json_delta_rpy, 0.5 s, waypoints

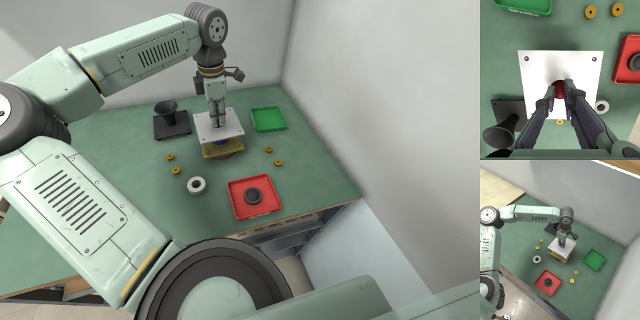R 696 -75 131, 0 0 -100, -100 -5 0, 16. Base. Head -15 52. Camera 229 -20 519, 60 -16 -79, -26 -96 0

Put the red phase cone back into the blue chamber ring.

{"arm": {"position": {"x": 0.3, "y": -0.1, "z": -9.3}, "grip": 0.08}, "base": {"forward": -0.1, "left": 0.0, "turn_left": 0.0}}
